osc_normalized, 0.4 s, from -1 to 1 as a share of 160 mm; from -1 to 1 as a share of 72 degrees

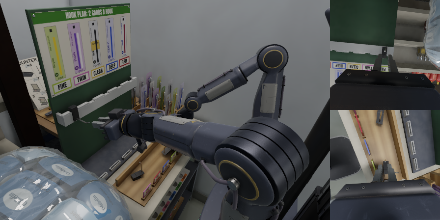R 418 -123 107, 27 22 -94, 95 -19 23, 14. L 557 145 312, 94 1 -34, -1 100 -1, 17. Base. Camera 124 518 721, 39 -75 -54, -86 -50 8

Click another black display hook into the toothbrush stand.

[0.081, 0.063, -0.227, 0.001, -0.012, -0.007, 0.74, 0.000, 0.000, 0.000, 0.000, 0.000, 0.000, 0.69, 0.000, 0.000, 0.000]
